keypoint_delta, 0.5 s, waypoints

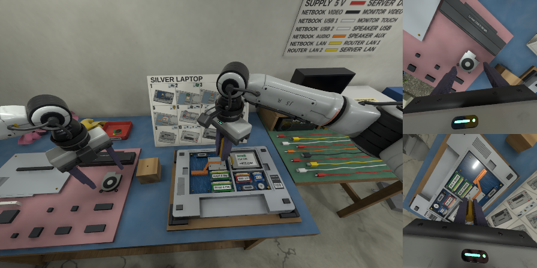R 70 399 303, 1 100 0, -57 1 82, 17. L -319 445 252, 0 100 0, 66 0 75, 82. Base. Head 0 45. Camera 1335, 0 71 71, 100 0 0

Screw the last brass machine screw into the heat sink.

R504496509497501535500501468 L500500500 B500500500
